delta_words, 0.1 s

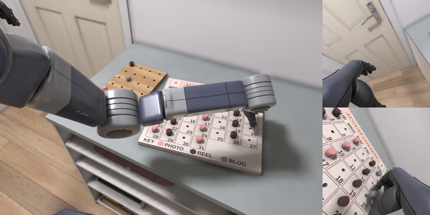R 262 535 475, 29 95 -6, 20 0 98, 5, tips 16 32 124, 16 60 125, 7 45 63, -10 42 56, -22 42 51. L -540 347 735, 0 100 0, -23 0 -97, 96, tips 15 12 123, 21 -106 124, 4 -106 125, -13 -107 122, -28 -104 102. Base. Camera 1353, -2 70 71, 100 3 0

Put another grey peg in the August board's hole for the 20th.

R down 11 tipaway 0 close 5t502517494i502483494m500499500r500500500l501499500 L right 0 tipaway 0
